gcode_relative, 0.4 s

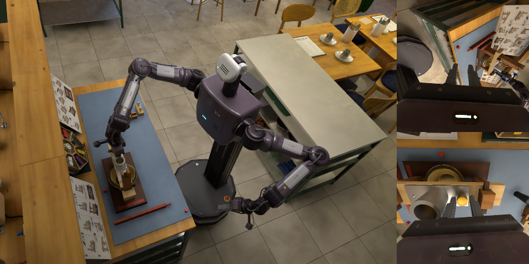R 568 -200 198, 0 0 -100, -16 -99 0, 32. L 311 350 210, 42 -58 -69, 64 -35 68, 23. Base. Camera 866 581 1490, -46 -41 -79, -77 62 13

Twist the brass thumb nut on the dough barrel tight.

T1 G91 G1 X0.1 Y-0.5 Z-0.1 A-0.1 B0.1 C47.0 S31.6
